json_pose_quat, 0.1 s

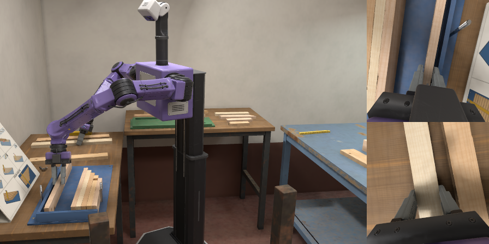R 397 -405 838, 36 -10 -93, -27 -96 0, 49. L 614 196 878, 12 30 -95, 94 -35 0, 22. Base. Camera 816 1661 1530, -45 -85 -27, -88 47 1
{"right": {"position": [0.397, -0.405, 0.838], "rotation": [0.026, 0.972, -0.136, 0.187], "gripper": 0.049}, "left": {"position": [0.614, 0.196, 0.878], "rotation": [0.094, -0.811, -0.561, -0.136], "gripper": 0.022}, "base": [0.000, 0.000, 0.000]}

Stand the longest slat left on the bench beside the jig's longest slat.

{"right": {"position": [0.398, -0.398, 0.857], "rotation": [0.016, 0.975, -0.120, 0.187], "gripper": 0.040}, "left": {"position": [0.614, 0.196, 0.898]}}
